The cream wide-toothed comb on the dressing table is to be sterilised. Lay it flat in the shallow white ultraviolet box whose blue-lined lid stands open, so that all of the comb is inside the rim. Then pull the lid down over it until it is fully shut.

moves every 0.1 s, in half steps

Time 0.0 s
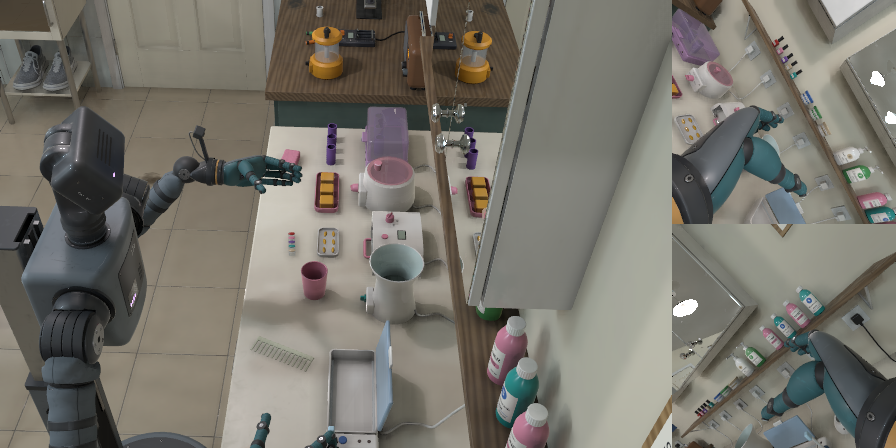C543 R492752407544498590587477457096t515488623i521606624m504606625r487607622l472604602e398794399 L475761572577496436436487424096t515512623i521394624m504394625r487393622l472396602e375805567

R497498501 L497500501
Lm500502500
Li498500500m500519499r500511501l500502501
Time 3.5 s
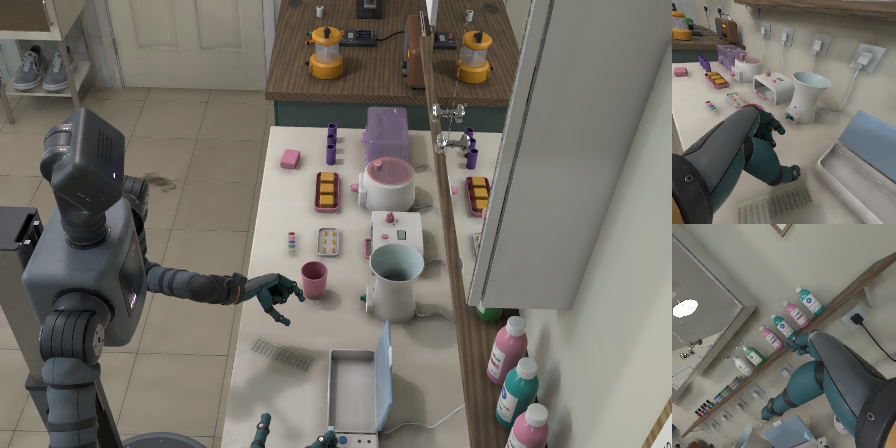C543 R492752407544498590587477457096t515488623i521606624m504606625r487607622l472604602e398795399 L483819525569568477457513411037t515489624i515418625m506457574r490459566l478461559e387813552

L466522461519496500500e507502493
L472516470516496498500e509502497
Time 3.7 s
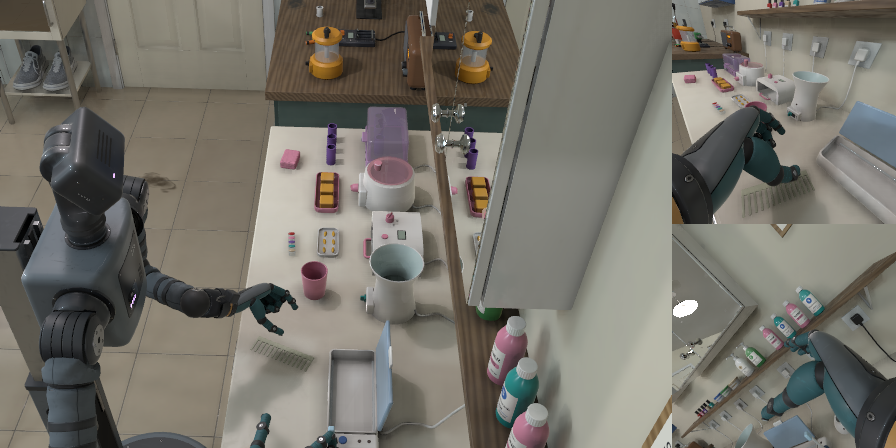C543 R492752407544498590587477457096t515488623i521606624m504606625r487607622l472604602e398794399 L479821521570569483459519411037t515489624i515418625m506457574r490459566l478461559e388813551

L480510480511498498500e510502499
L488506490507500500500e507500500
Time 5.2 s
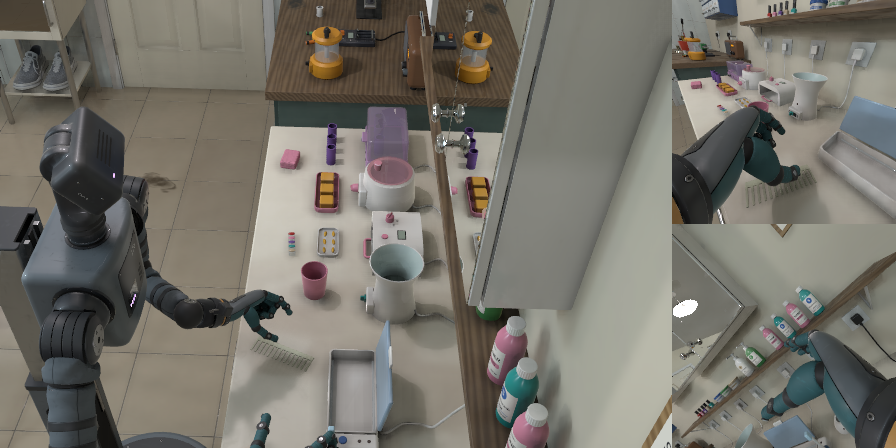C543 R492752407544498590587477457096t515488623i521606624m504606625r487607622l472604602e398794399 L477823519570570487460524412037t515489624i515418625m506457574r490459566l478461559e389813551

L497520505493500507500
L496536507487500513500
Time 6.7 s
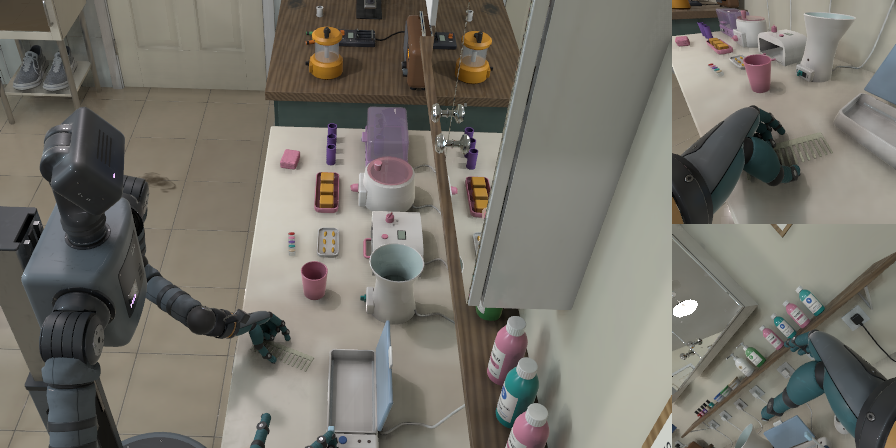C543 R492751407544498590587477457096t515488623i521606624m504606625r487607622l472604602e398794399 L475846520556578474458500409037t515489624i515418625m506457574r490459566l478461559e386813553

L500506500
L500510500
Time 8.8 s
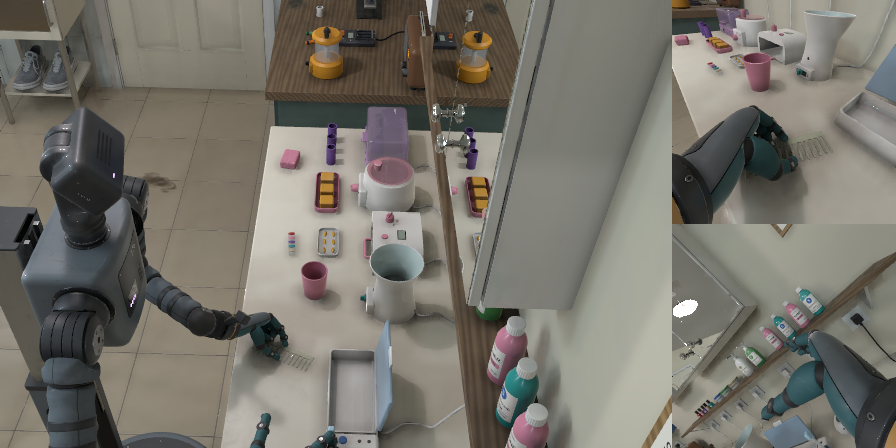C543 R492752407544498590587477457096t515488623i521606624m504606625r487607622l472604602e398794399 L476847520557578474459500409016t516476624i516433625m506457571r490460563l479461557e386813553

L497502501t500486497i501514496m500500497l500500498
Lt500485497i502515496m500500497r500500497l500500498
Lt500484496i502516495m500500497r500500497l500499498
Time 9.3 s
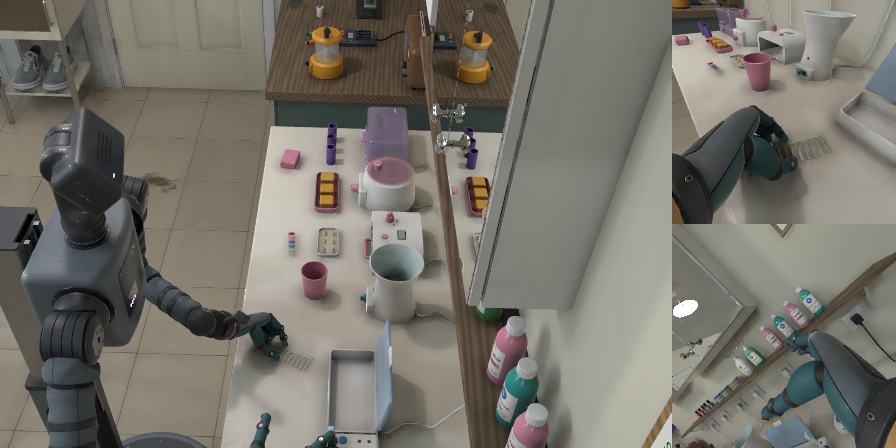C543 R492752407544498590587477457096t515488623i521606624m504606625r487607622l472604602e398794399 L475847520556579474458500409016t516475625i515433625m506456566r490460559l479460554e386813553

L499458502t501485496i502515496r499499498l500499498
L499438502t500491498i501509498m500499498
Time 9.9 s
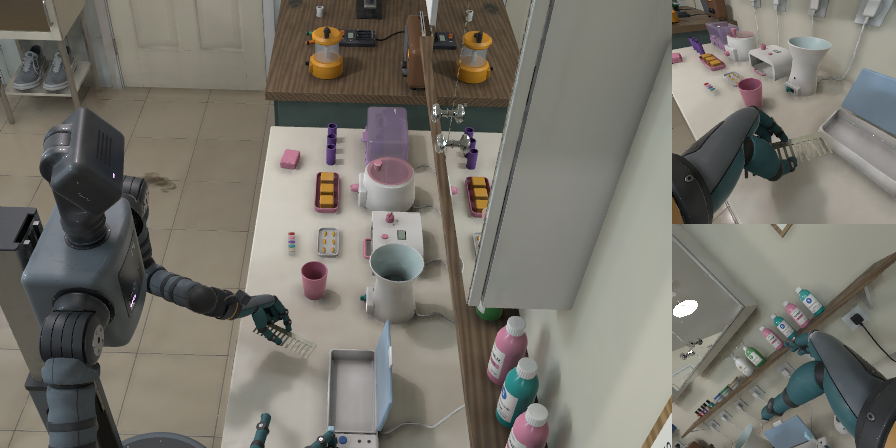C543 R492751407544498590587477457096t515488623i521606624m504606625r487607622l472604602e398794399 L479829517553579469450500414017t515476624i515433625m506455563r490458556l478458551e392813552

L547496471500536500500
L546498470500536500500t500490498i501510498
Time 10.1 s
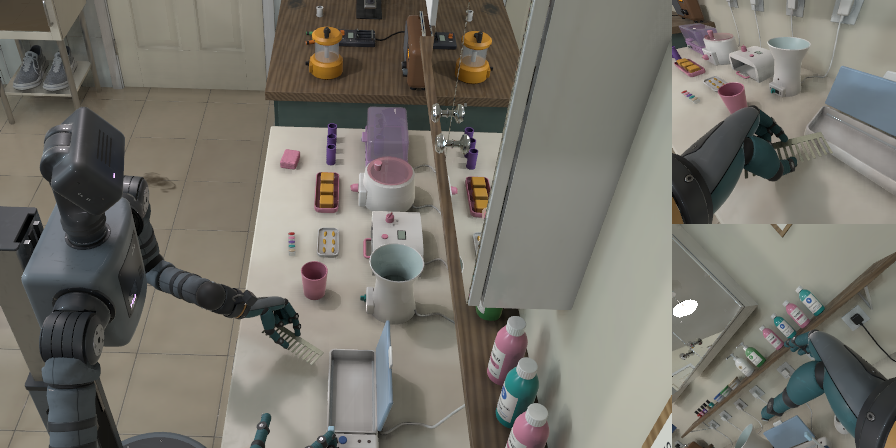C543 R492751407544498590587477457096t515488623i521606624m504606625r487607622l472604602e398794399 L483829515550579464441500419017t515476624i515433625m506455563r490458556l478458551e397813554

L546498470500536500500t501488497i502511497
L547500468498536499500t501486497i502513496
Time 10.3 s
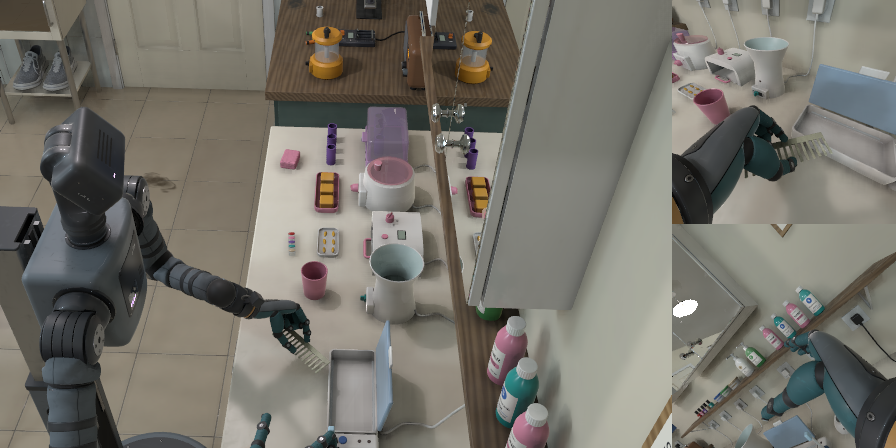C543 R492751407544498590587477457096t515488623i521606624m504606625r487607622l472604602e398794399 L489829510542579456428500431017t515476624i515433626m506455563r489457556l478458551e403813556

L547500468498536499500t501484496i502515495
L547498471500536500500t501482495i502517494e560482525
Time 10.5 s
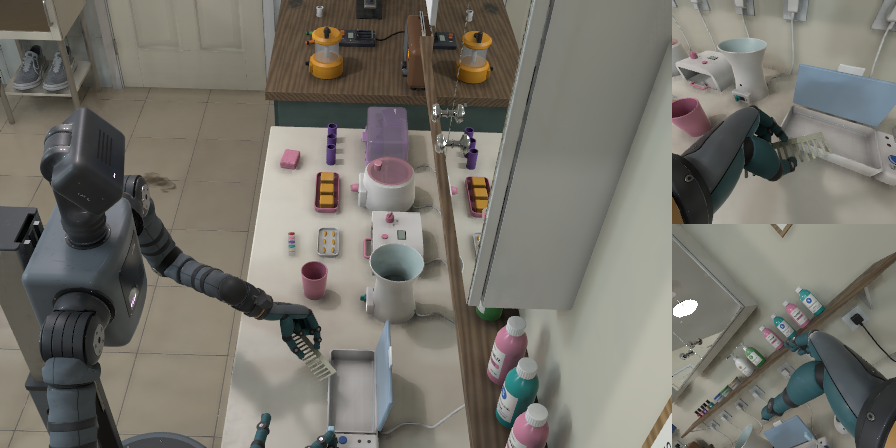C543 R492751407544498590587477457096t515488623i521606624m504606625r487607622l472604602e398794399 L493829506538579452421500439017t515476624i515434625m506455563r489457556l478458551e408811558

L547498471500538500500t502481495i503518494
L547500468500538500500
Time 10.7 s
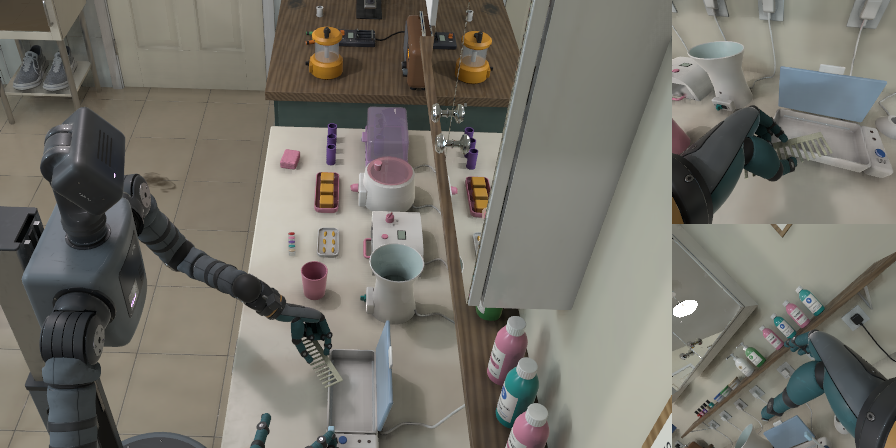C543 R492752407544498590587477457096t515488623i521606624m504606625r487607622l472604602e398795399 L499829503530579447413500450017t515476624i515434625m506455563r489457556l478458551e416809561

L545500467498536499500
L547498468498536499500
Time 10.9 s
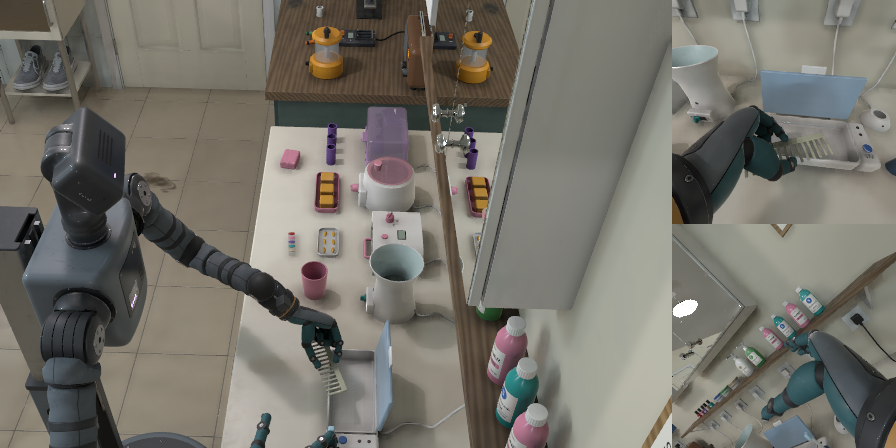C543 R492751407544498590587477457096t515488623i521606624m504606625r487607622l472604602e398795399 L505829498520579442406500467017t515476624i516434625m506455563r489457556l478458551e422806562

L547498468500536500500
L547500468500536500500
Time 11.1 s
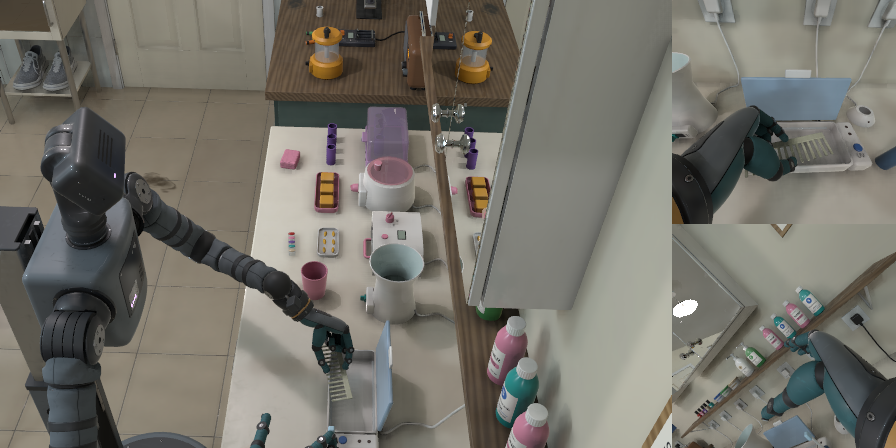C543 R492751407544498590587477457096t515488623i521606624m504606625r487607622l472604602e398795399 L510829494512579440402500480017t515476624i516434625m506455563r489457556l478458551e429803562

L544506469498534499500
L540514471498532499500
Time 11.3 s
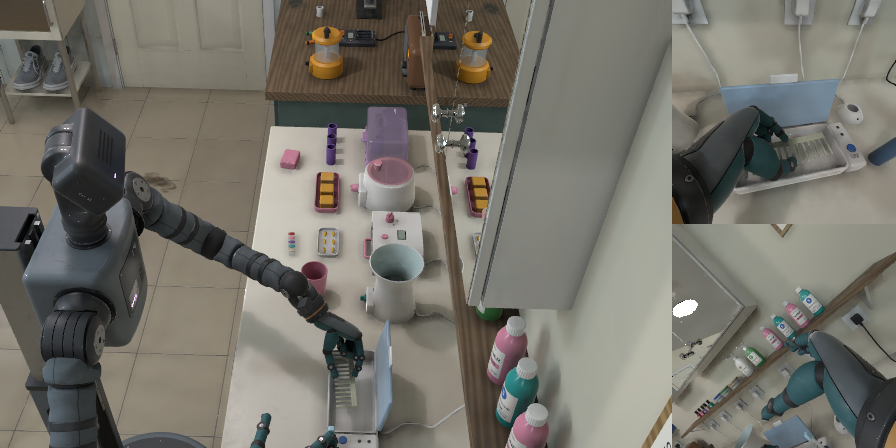C543 R492752407544498590587477457096t515488623i521606624m504606625r487607622l472604602e398795399 L515829490504579439400500493017t515476624i516434625m506455563r489457556l478458551e436799560

L526522481500520500500
L509524497
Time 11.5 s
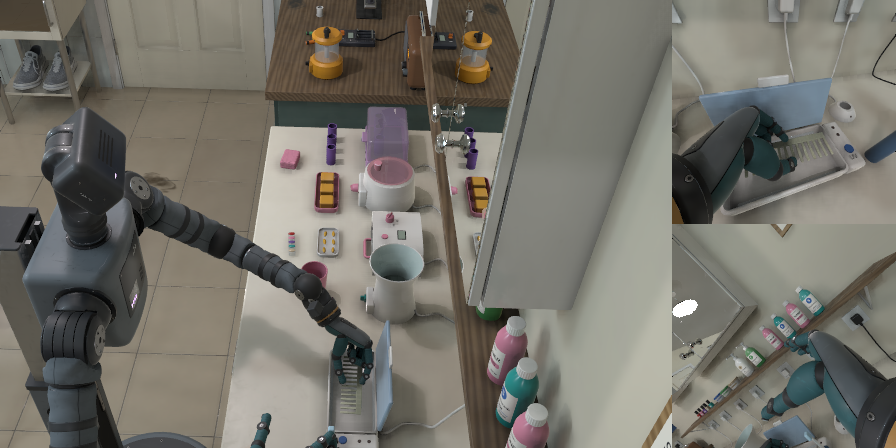C543 R492752407544498590587478457096t515488623i521606624m504606625r487607622l472604602e398795399 L519832488498579439400500502017t515476624i516434625m506455563r489457556l478458551e440796558

L499520502t502482495
L496514502t501488497i501512497
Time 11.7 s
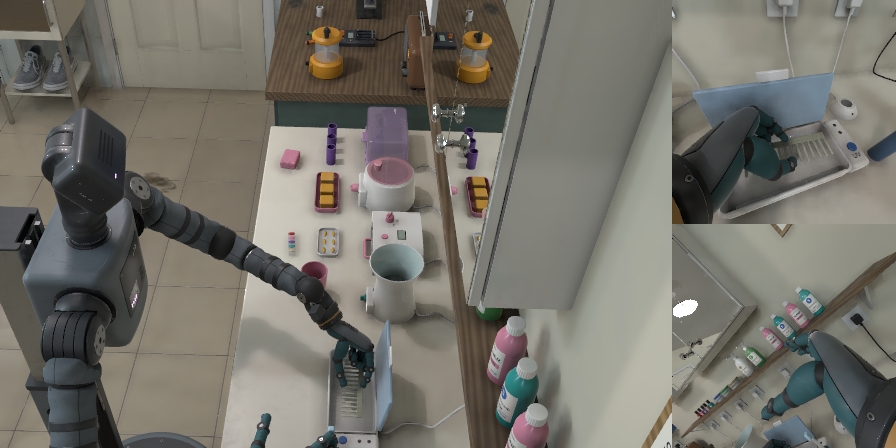C543 R492751407544498590587477457096t515488623i521606624m504606625r487607622l472604602e398795399 L519834488498579439400500502017t515476624i516434625m506455563r489457556l478458551e440796558

Lt500492498i500508498
hold
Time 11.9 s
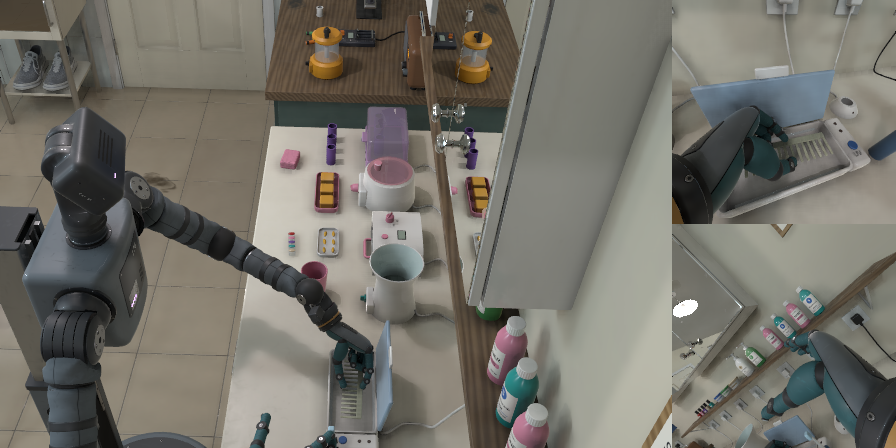C543 R492751407544498590587477457096t515488623i521606624m504606625r487607622l472604602e398795399 L519835488498579439400500502017t515476624i516434625m506455563r489457556l478458551e440797557

L499500502t501492498
hold
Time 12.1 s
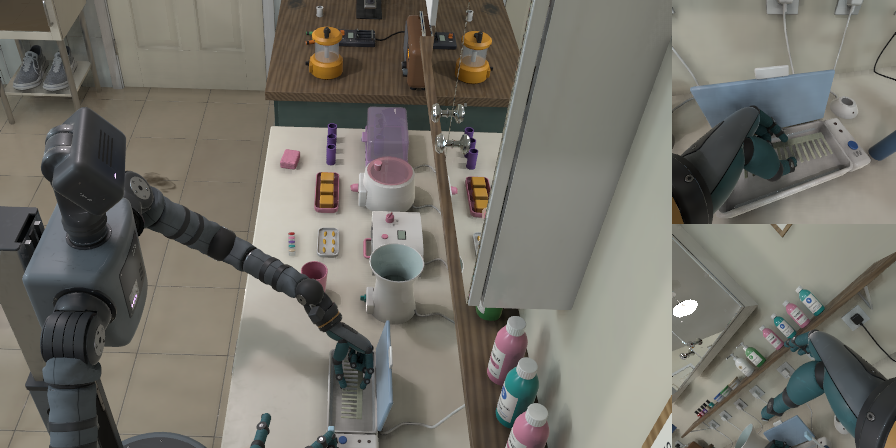C543 R492752407544498590587477457096t515488623i521606624m504606625r487607622l472604602e398795399 L519835488498579439400500502017t515476624i515434625m506455563r489457556l478458551e440797557

hold
L496504502
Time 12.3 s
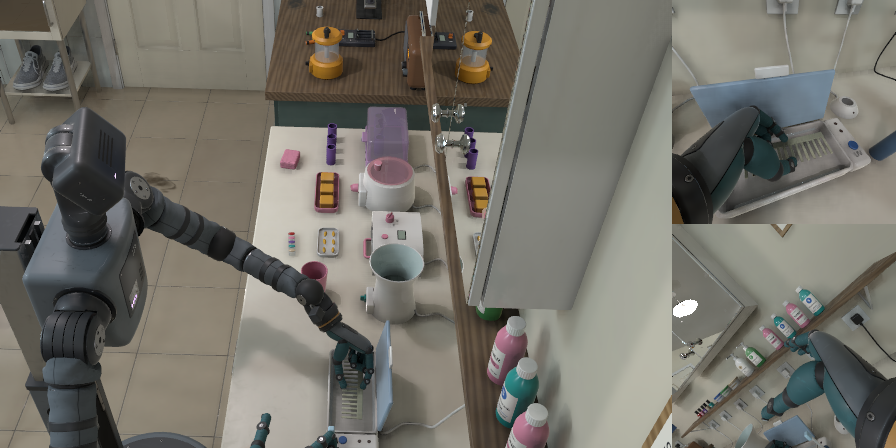C543 R492752407544498590587477457096t515488623i521606624m504606625r487607622l472604602e398795399 L519835488498579439400500502017t515476624i515434625m506455563r489457556l478458551e440797557

L496510502499496497500
L495520504500492500500
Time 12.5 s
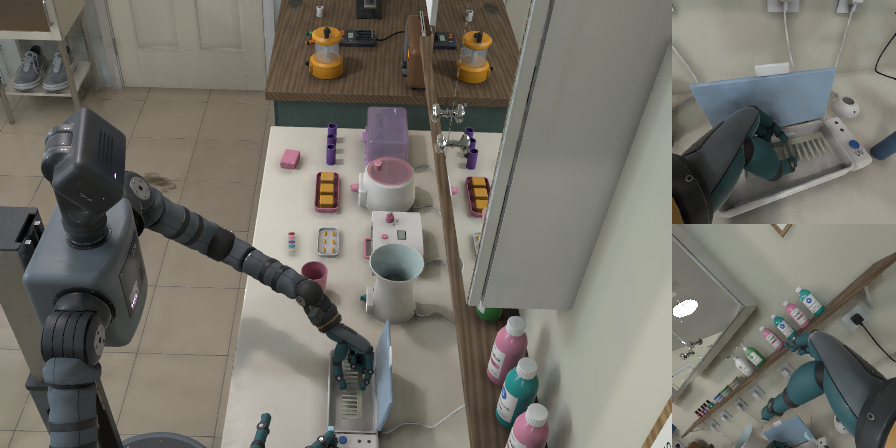C543 R492751407544498590587477457096t515488623i521606624m504606625r487607622l472604602e398795399 L519836488500579439400500501017t515476624i515434625m506455563r489457556l478458551e439797557

L495526504500490500500
L496530502
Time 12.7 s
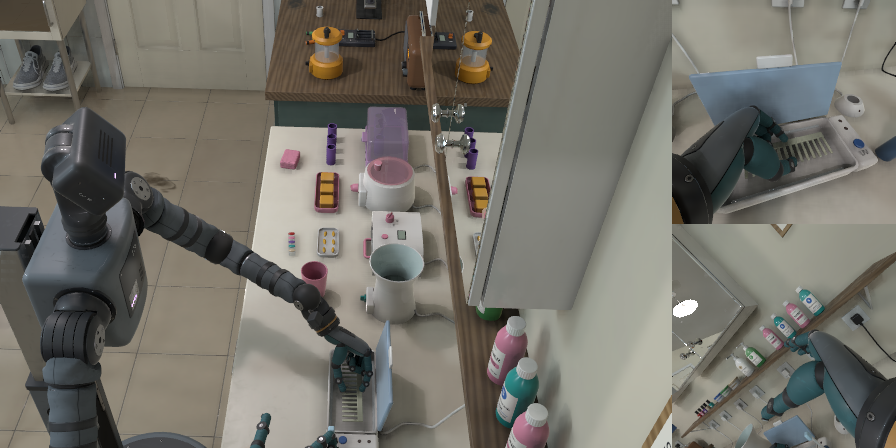C543 R492751407544498590587477457096t515488623i521606624m504606625r487607622l472604602e398795399 L518839488502579439400500497017t515476624i515434625m506455563r489457556l478458551e438799556

L497528501
L498524503
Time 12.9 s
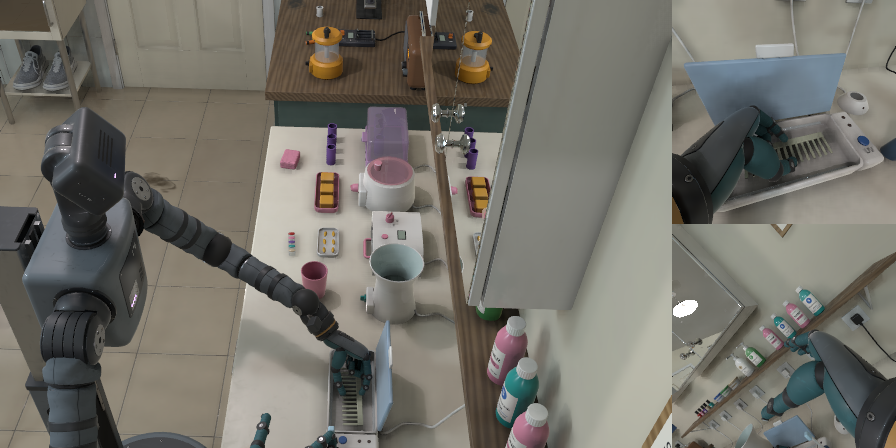C543 R492751407544498590587477457096t515488623i521606624m504606625r487607622l472604602e398795399 L518843488502579439400500497017t515476624i515434625m506455563r489457556l478458551e437799555

L498516503
hold
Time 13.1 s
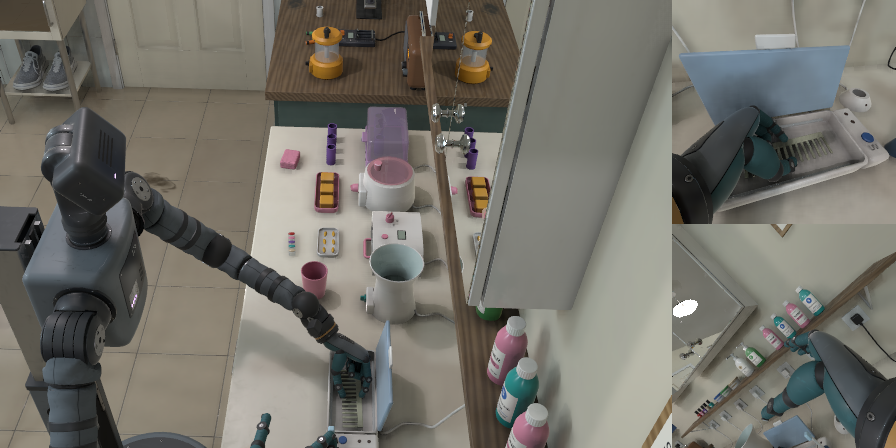C543 R492752407544498590587477457096t515488623i521606624m504606625r487607622l472604602e398795399 L518845488502579439400500497017t515476624i515434625m506455563r489457556l478458551e437800555

L497502501
hold
Lt500491498
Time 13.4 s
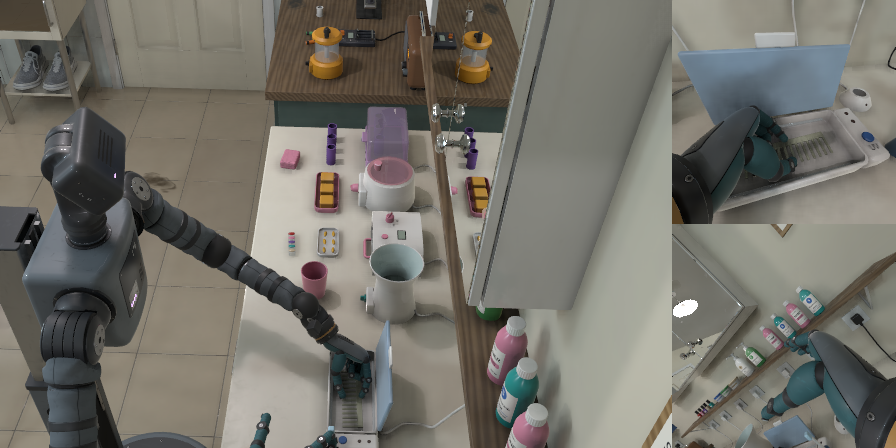C543 R492751407544498590587477457096t515488623i521606624m504606625r487607622l472604602e398795399 L518845488502579439400500497017t515476624i515434625m506455563r489457556l478458551e437800554

Lt500490498i501510497
Lt500492498i501508498m500501501r500500501l501501501
Lt500498499i500500499m500502504r500501504l501502503
Lt500503500i500494500m500503508r500502508l500501505
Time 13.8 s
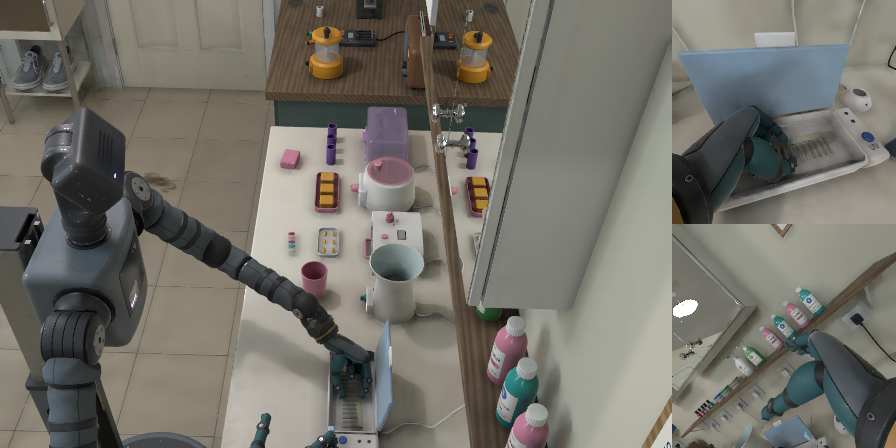C543 R492752407544498590587477457096t515488623i521606624m504606625r487607622l472604602e398795399 L518845488502579439400500497017t515476624i515433625m506456565r490458559l479460553e437800554

Lt500505500i500492500m500501506r500502508l501502507
Li500492501m500500504
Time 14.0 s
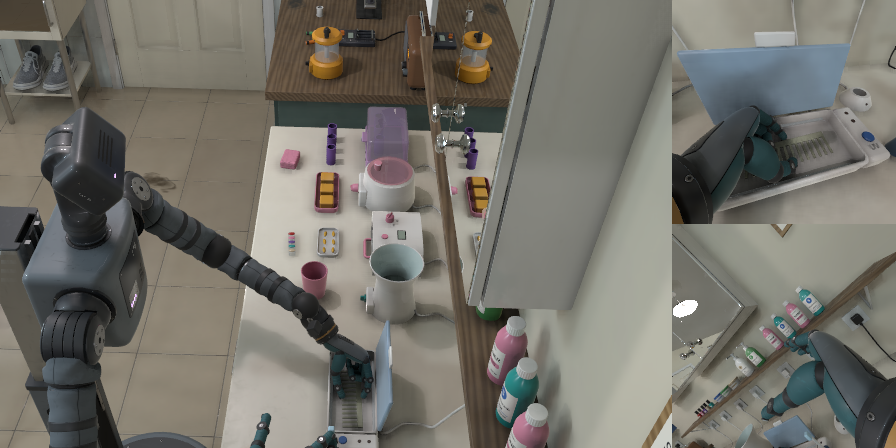C543 R492752407544498590587477457096t515488623i521606624m504606625r487607622l472604602e398795399 L518845488502579439400500497021t516478624i515427625m506457570r490460564l479461557e437800554

Lt499505501m500500502
Lt499504501i500499500m500499504r500500501
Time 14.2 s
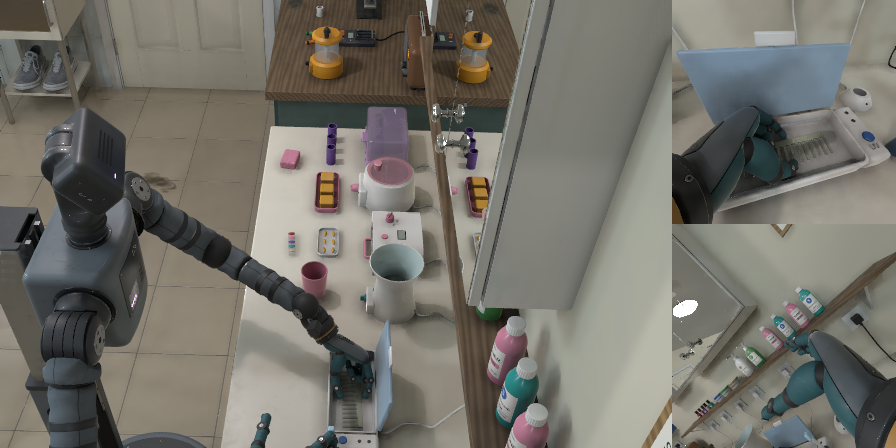C543 R492751407544498590587477457096t515488623i521606624m504606625r487607622l472604602e398795399 L518845488502579439400500497025t515481624i515425626m506457571r490460565l479461559e437800554

Ll500500501
L499486502i500501500
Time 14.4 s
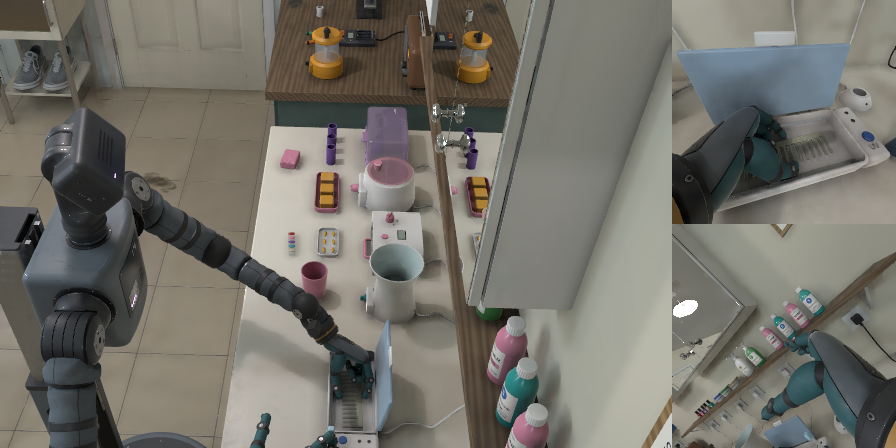C543 R492751407544498590587477457096t515488623i521606624m504606625r487607622l472604602e398795399 L518845488502579439400500497027t515483625i515425625m506456574r490460566l479461559e437800554

L499468502
L499444502500500496500t500499500e508488517
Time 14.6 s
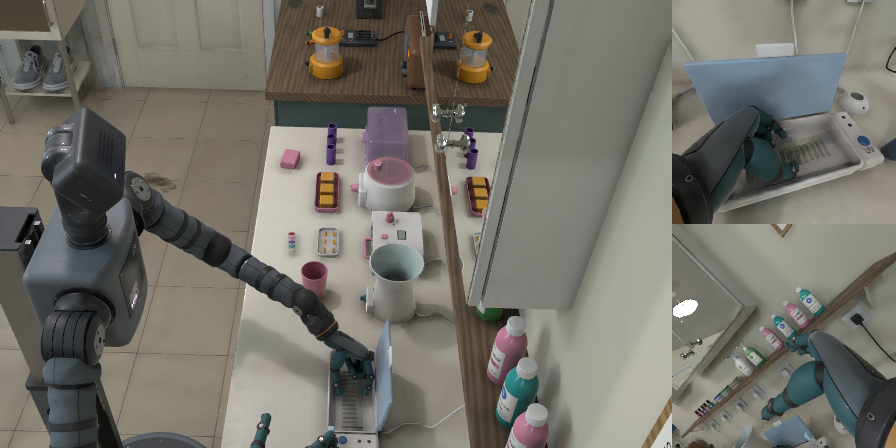C543 R492751407544498590587477457096t515488623i521606624m504606625r487607622l472604602e398795399 L518842488502579439400500497027t515483625i515425626m506456574r490460566l479461560e437799555

L500424504501502491500t500498500
L501428506505504482500
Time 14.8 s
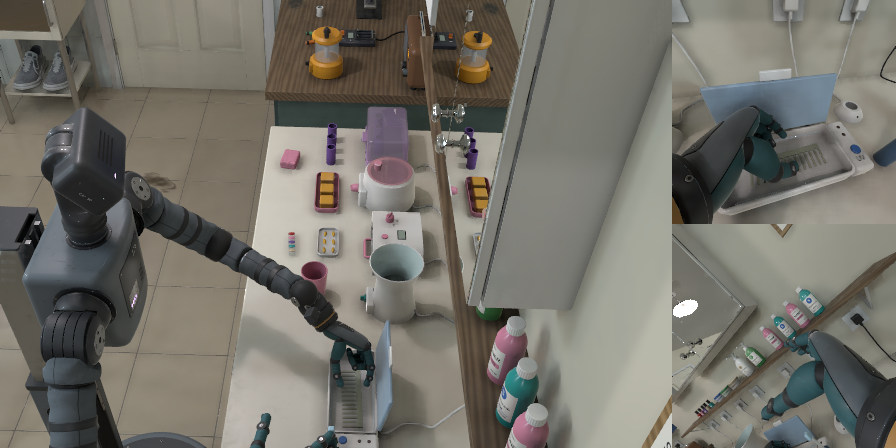C543 R492751407544498590587477457096t515488623i521606624m504606625r487607622l472604602e398795399 L519832489506580440400506497026t515482625i515426626m506456574r490460566l479461560e438798558

L504444505507508471500
L505454503507510467500
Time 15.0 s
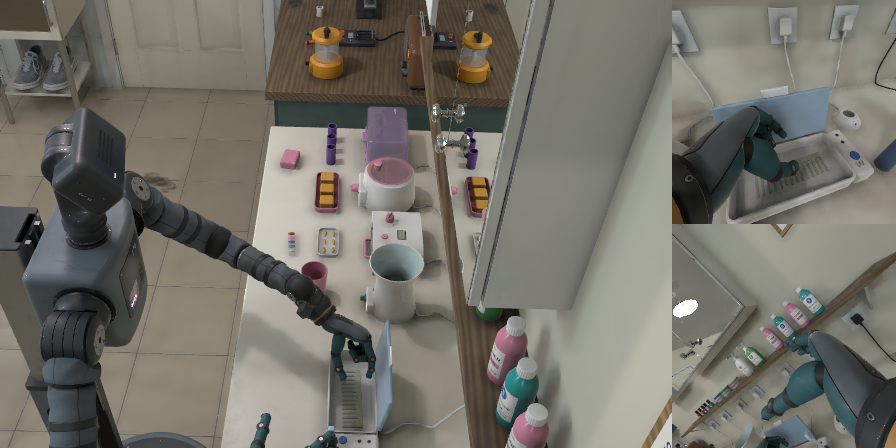C543 R492751407544498590587477457096t515488623i521606624m504606625r487607622l472604602e398795399 L520826489514580442402518501026t515481625i515426626m506456574r490460566l479461560e437798560

L506456506506508466500
L506458506506508466500
